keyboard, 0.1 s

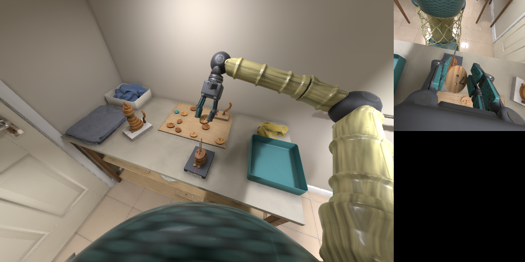R 34 382 457, -29 77 -57, -89 0 45, 46. Base. Head 4 46. Camera 657, 0 72 69, 100 0 0

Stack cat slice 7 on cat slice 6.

> a5 f6 s20 q1 x10
